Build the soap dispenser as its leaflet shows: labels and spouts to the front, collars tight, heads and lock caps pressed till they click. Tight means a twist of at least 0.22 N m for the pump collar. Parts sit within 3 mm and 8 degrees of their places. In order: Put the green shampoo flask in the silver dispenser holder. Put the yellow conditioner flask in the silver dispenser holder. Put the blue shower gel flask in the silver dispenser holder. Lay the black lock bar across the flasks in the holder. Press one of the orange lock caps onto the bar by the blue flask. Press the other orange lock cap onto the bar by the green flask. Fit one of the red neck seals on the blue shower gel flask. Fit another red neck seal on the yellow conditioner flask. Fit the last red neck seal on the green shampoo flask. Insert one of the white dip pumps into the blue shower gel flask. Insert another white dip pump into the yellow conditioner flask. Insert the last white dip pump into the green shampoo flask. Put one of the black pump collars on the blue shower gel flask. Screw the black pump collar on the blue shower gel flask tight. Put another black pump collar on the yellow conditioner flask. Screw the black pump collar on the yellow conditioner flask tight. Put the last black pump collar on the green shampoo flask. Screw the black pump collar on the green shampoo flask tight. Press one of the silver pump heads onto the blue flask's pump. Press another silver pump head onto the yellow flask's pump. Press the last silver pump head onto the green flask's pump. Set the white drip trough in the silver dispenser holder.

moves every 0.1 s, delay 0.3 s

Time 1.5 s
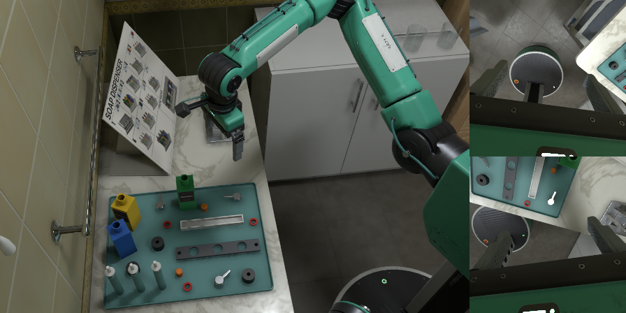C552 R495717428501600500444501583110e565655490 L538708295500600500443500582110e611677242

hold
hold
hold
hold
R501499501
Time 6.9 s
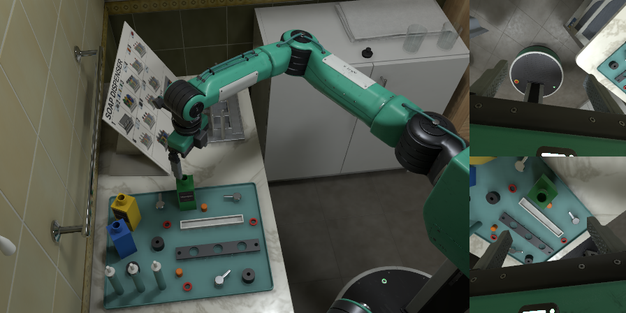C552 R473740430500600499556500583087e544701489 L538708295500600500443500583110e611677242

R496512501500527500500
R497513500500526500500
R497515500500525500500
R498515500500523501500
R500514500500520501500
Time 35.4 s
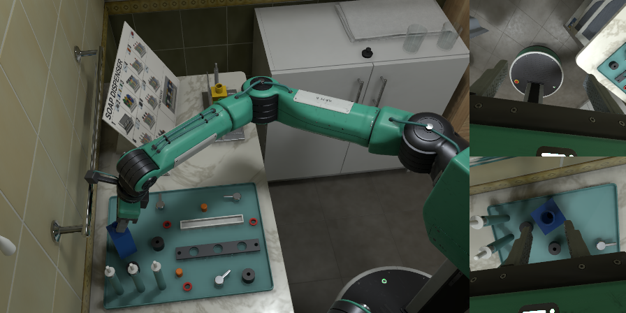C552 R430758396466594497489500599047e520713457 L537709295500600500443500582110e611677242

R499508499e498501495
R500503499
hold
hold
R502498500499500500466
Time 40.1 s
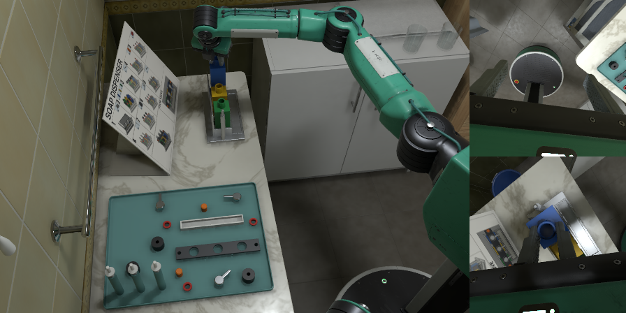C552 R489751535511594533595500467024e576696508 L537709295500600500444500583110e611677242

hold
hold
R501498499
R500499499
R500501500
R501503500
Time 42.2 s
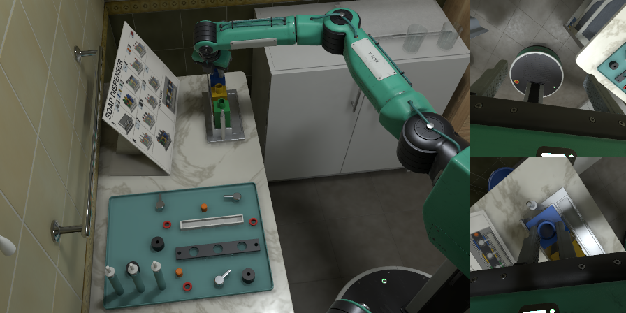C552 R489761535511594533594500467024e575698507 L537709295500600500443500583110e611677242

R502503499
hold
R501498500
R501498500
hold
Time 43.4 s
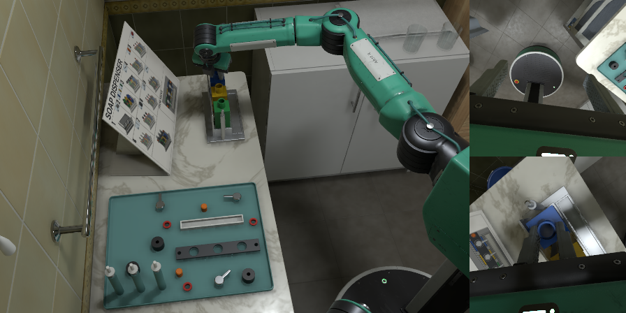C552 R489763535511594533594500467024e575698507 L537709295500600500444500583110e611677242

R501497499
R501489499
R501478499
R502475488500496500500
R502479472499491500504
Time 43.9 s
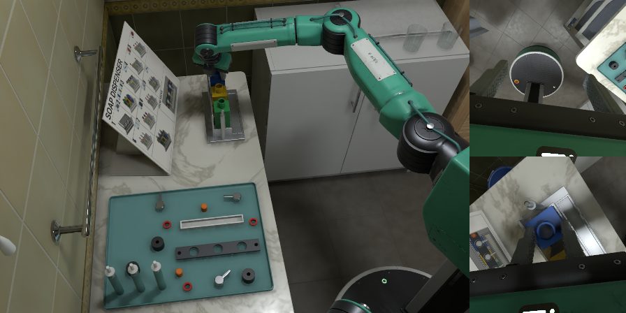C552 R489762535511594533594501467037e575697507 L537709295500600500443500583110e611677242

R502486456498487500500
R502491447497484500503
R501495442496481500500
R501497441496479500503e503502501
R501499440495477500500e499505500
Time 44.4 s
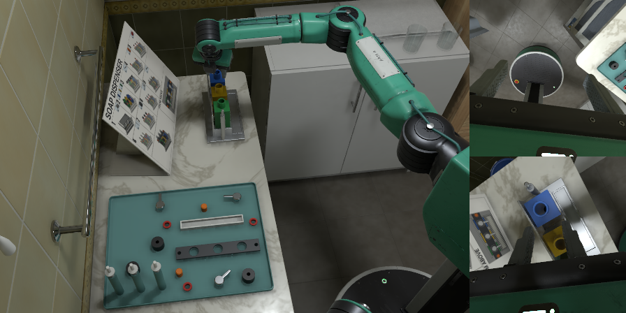C552 R489753522506594532598501480044e579696509 L538709295500600500443500583110e611677242

R502501440495476499503e496505499
R502502440495474499500
R502502440495474499503
R502502440495473498500
R502503440495473497500
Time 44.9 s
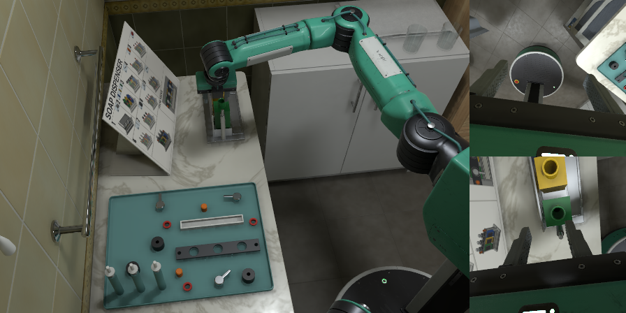C552 R489752491494597526598500520050e579697509 L537709295500600500443500583110e611677242

R503504440496473497500
R503505441496473497500
R503505441496473496500
R503506441497473496505
R504507441497473496500
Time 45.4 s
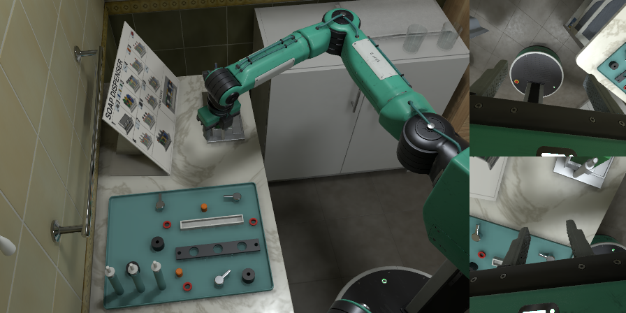C552 R489755460489598514577500564053e571698505 L537709295500600500444500583110e611677242

R504508441497474496497
R504508443498475496500
R504510443498476496500
R504512444499477496500
R504514445499479497500e462509469
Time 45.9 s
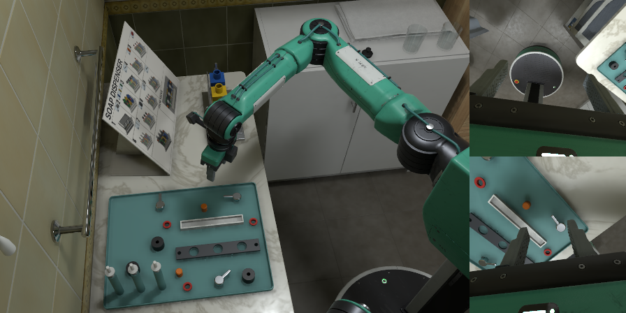C552 R490759430492600504539500592055e554702497 L537709295500600500443500583110e611677242

R504517448500481497500e464506467
R503520452500483497500e468509467
R503522464500487498500e476511473
R503521479499491499500e486507483
R503512491499495500500e494505492
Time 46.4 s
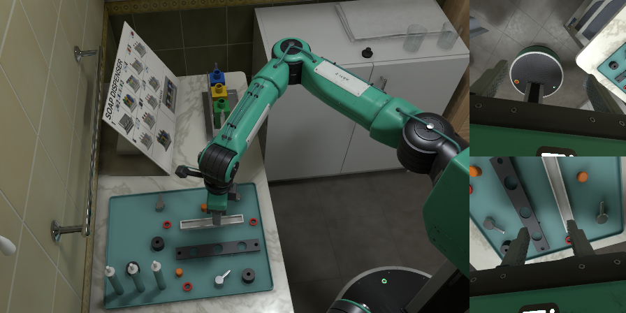C552 R491767401498600501501499600055e536706481 L537709295500600500444500583110e611677242

R502504498e497502496
R502500499500500500500
hold
hold
hold
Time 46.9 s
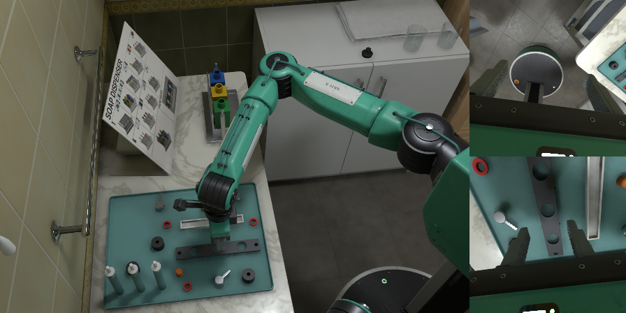C552 R491775393500600500489500599055e532708476 L537709295500600500444500583110e611677242

R499507501
R498515501
R498523501
R499526501
R500526500
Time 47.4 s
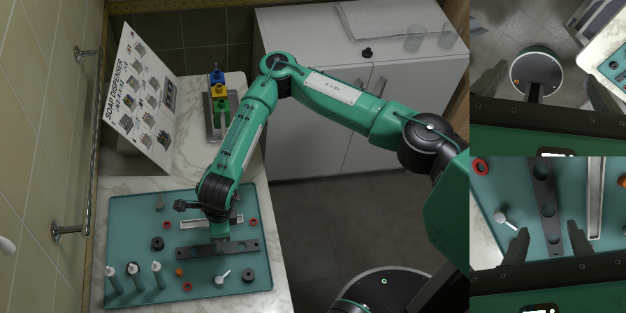C552 R491777393500600500489500599055e532709476 L538709295500600500443500582110e611677242

R501524500
R502519500
R502513500
R501506500
hold
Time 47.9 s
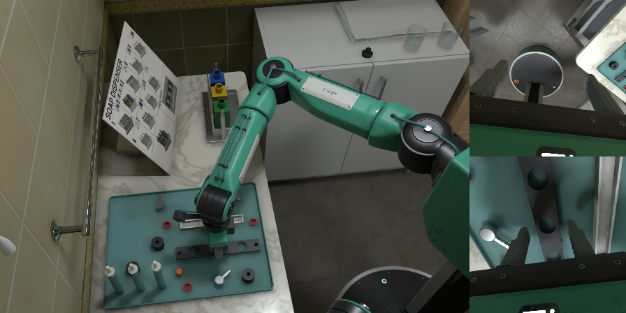C552 R490790394500600500489500599055e531712474 L537709295500600500444500583110e611677242

R501499500
R501499500500499500471
hold
R501498499500500500500
hold
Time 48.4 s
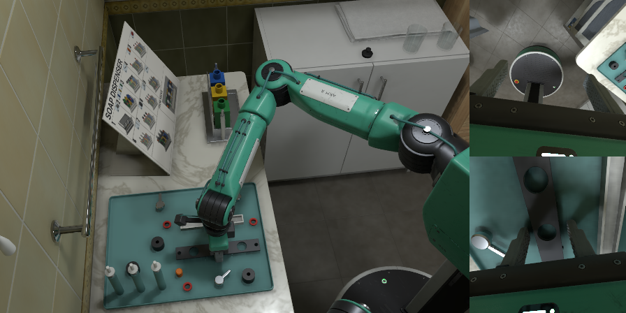C552 R490793394500600500489500599051e531713474 L537709295500600500444500583110e611677242

hold
hold
R502486502500499500500
R502474505500497500500
R501464518500493500500
R501462533500489500500
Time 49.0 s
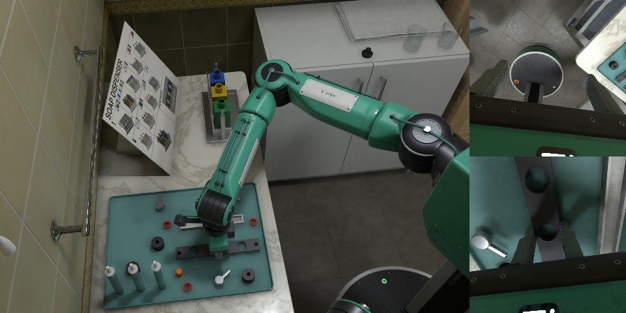C552 R490793394500600500489500599035e531713474 L537709295500600500443500583110e611677242

R501464544500486500500
R502469549501484500500
R501473551501482500500
R501476552501481500500
R501477553501480500500
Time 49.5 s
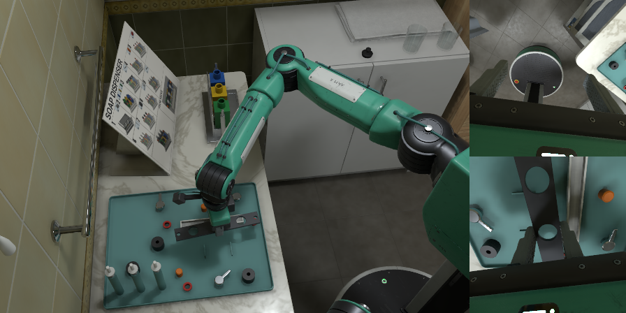C552 R490775408500600500471500596035e543706488 L537709295500600500444500583110e611677242

R501478553501479500500
R501480554501478500500
R501481556501478500500e530496518
R501482556500478500500
R501483556500477500500
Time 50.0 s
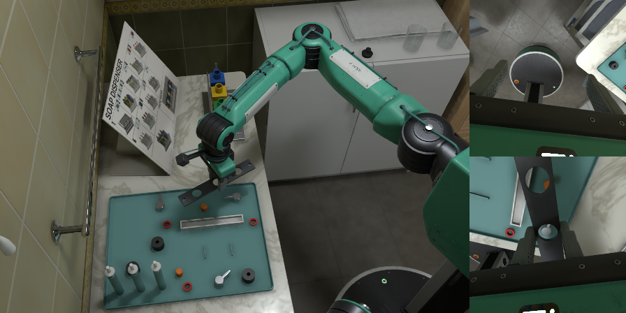C552 R490763436500600500439500579035e560700500 L537709295500600500443500582110e611677242

R501484556501477500500
R501485556501478500500
R501486556501478500500
R501487557501478500500e517500506
R501489557501479500500
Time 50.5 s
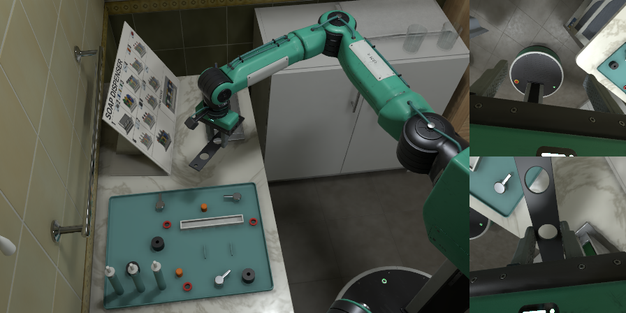C552 R490755465500600499413501549035e575698507 L537709295500600500444500583110e611677242

R501491558501480500500
R501494557501482500500
R502496556501483501500
R502503553501484501500
R502509548501487500500e499505500
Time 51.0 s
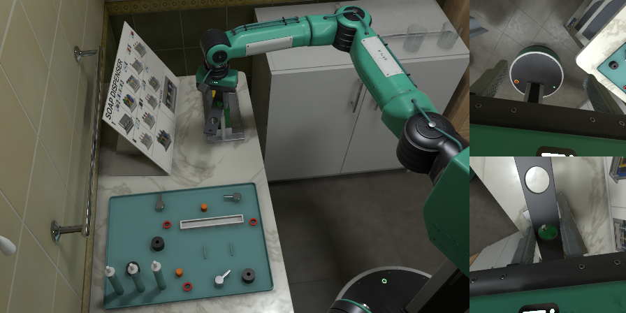C552 R490750496501600499401501513035e583697510 L537709295500600500443500583110e611677242

R501515532501491500500e496505499
R500516515501495500500
R501510504501497500500
R501502500
hold
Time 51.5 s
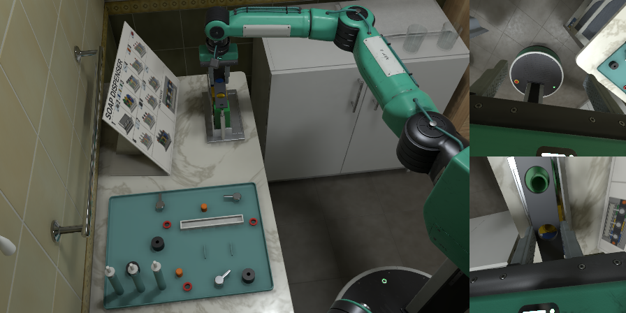C552 R491755518500600500400500490035e584698510 L537709295500600500443500583110e611677242

hold
hold
R500499500
R500500500
R501501499
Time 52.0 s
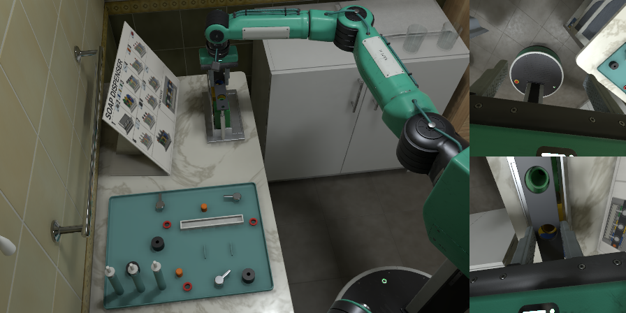C552 R491756519500600500401500488035e584698510 L537709295500600500444500583110e611677242

R501503499
R501504499
R501504500
R502504500
R502504500
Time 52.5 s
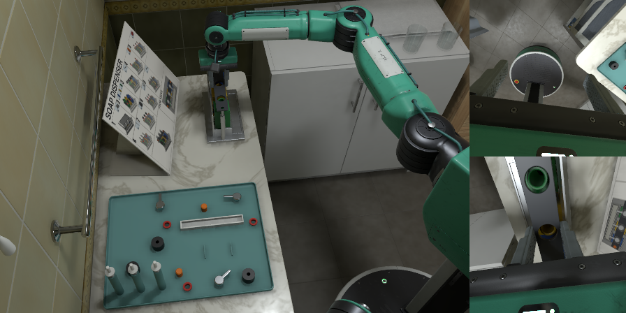C552 R490758519500600500401500488035e583698510 L537709295500600500444500583110e611677242

R502504499
R502506499499501500500
R501505500
R501503500
R501503499
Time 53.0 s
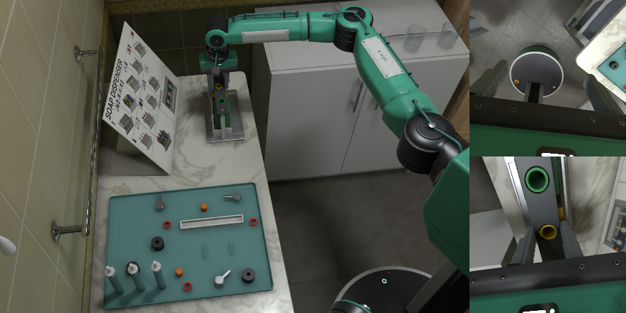C552 R490761519500600500401500489035e583698510 L537709295500600500443500583110e611677242

R501503500
R501504500
R501504500
R502504500
R502504500
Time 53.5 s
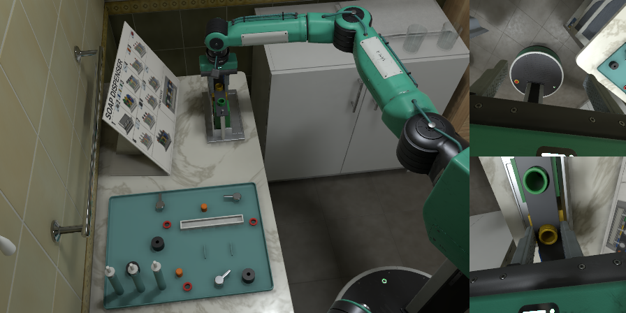C552 R490764519500600500401500489035e583698510 L537709295500600500443500583110e611677242

hold
R501499500500500500500
hold
hold
hold
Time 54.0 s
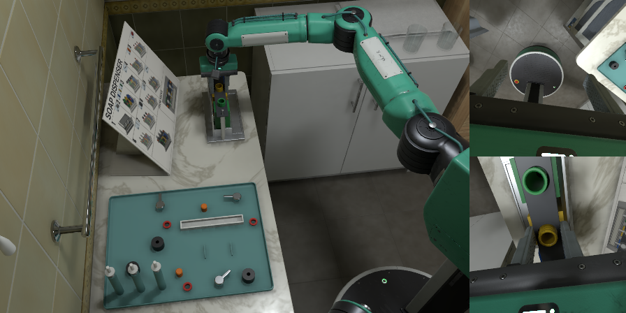C552 R490764519500600499401500489035e583698510 L538709295500600500443500582110e611677242

hold
hold
R501499499501500500515
R501499499501500500511
hold
R502499500
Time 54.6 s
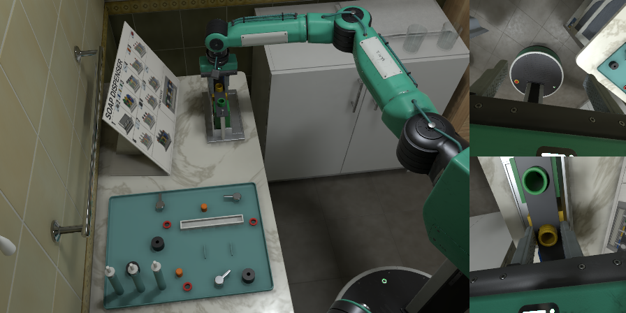C552 R490764519500600500401500489043e583698510 L537709295500600500443500583110e611677242

R502496500
R502486500
R501476498
R500470491500502501500
R499471481500505501497
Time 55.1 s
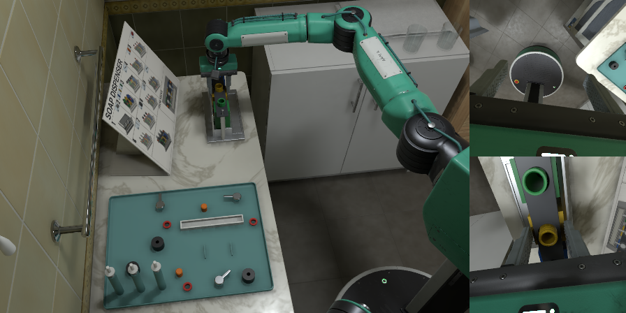C552 R490762519500600500401500489046e583698510 L537709295500600500443500583110e611677242

R498480465500508500507
R496490451500511500507
R495500445499513500500
R495505444499514500505
R496508445499514500500
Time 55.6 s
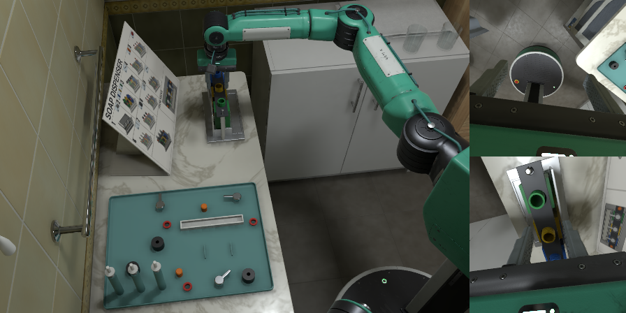C552 R489751506500600501400500500043e583696510 L538709295500600500443500582110e611677242

R496510446499515500490e481506494
R496513446499515500500e477508492
R495514446499516500503
R496515447500516500500
R496516448500516501500
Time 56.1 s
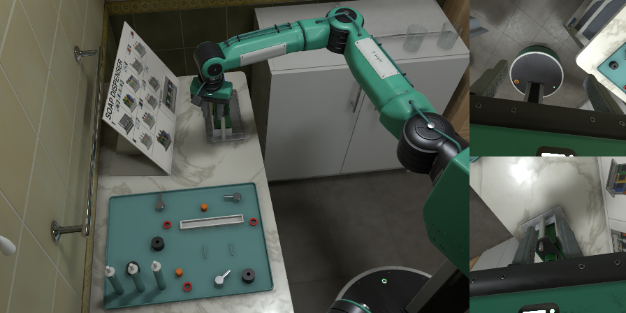C552 R485756477500600500403500526033e574698507 L537709295500600500444500583110e611677242

R496518448499515501500
R496519448499515500500
R496519449499514500500
R496521450499513500500
R496523453499512500500
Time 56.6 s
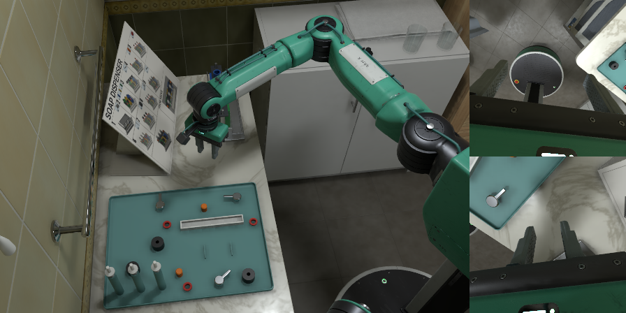C552 R482766450500600500415500552036e560700500 L537709295500600500443500583110e611677242

R497523459500510500500
R499521471500507500500
R500516483500504501500
R501508493
hold
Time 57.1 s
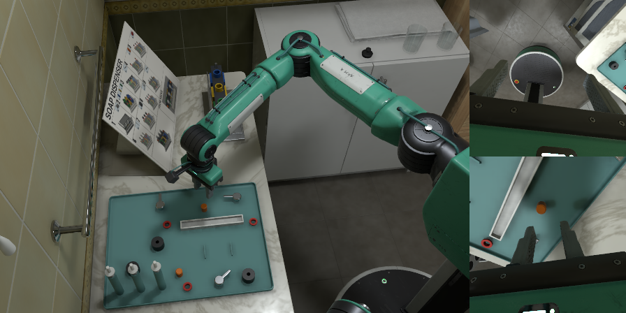C552 R480778428501600501426500568036e546705491 L537709295500600500444500583110e611677242

R501498500499500500500
hold
hold
R500507500
R500516500
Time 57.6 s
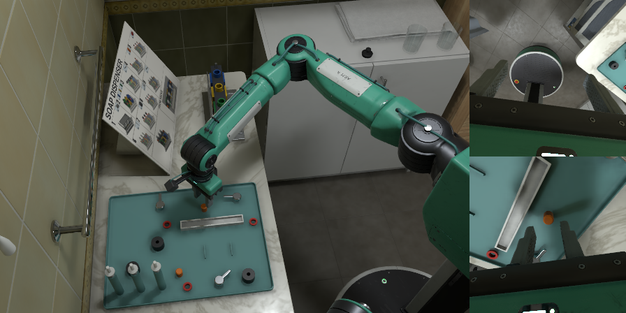C552 R480781426500600500428500569036e545705490 L537709295500600500444500583110e611677242

R501522500
R501522500
R502518500
R502512500
R501505500
